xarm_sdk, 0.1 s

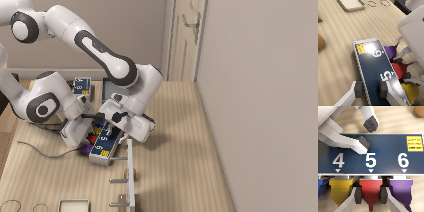R 612 -18 29, 50 -7 -86, -14 -99 0, 30. L 707 -23 50, -46 -56 -69, -86 46 20, 30. Camera 865 -1100 992, -1 81 -59, 100 6 7
right.set_servo_cartesian([612.1, -18.0, 29.2, -179.8, -30.6, -8.3])
right.set_gripper_position(318)
left.set_servo_cartesian([707.3, -23.5, 49.5, 164.0, -43.8, -107.0])
left.set_gripper_position(324)

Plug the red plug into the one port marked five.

right.set_servo_cartesian([609.7, -17.5, 30.2, -179.9, -30.6, -8.3])
right.set_gripper_position(478)
left.set_servo_cartesian([706.4, -23.4, 44.6, 164.0, -43.7, -107.0])
left.set_gripper_position(322)
